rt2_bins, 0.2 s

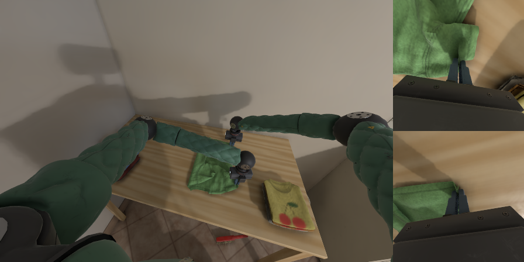R 870 -53 814, 0 1 -100, -1 -100 -1, 4. L 590 -102 814, 0 1 -100, 25 -97 -1, 5. Base. Camera 148 20 1555, 73 19 -66, 25 -97 0

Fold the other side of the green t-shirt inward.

0 127 130 128 128 128 128 246 128 130 128 128 128 128 245 128 128 128
